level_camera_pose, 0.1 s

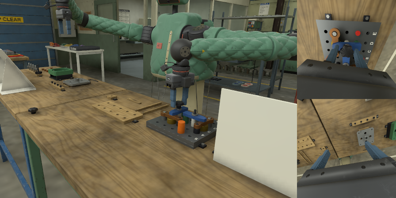R -487 20 1319, 0 100 0, -64 0 77, 110. L 126 282 824, 0 100 0, 85 0 53, 47. Base. Camera 382, 0 31 95, 100 -1 0
R378505580500600500436500577110 L531571456500600500585500553047 B500500500

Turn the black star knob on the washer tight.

L532570456500600500549500587047
